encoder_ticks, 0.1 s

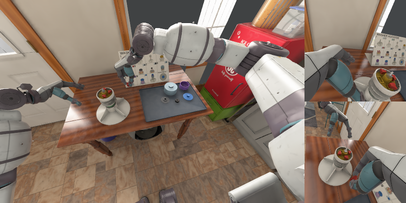R joints 106 44 -78 114 74 -65 27, 668 -22 1021, -9 1 -100, 70 71 -6, 5, tips 23 40 153, 24 75 155, 9 55 79. L joints 43 37 0 108 68 -71 32, 722 267 958, 0 -70 -71, -100 -1 0, 119, tips 21 14 152, 30 -130 154, 6 -130 154. Torso joints 452. Base. Head -17 51. Camera 202 -23 1402, 60 -19 -78, -30 -95 0
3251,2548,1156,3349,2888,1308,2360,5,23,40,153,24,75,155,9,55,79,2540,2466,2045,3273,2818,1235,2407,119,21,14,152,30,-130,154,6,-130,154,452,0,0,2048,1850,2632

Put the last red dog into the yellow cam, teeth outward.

3270,2468,1143,3342,2775,1244,2590,0,24,54,149,26,61,151,9,55,79,2540,2466,2046,3273,2818,1235,2407,119,21,14,152,30,-130,154,6,-130,154,452,0,0,2048,1851,2632
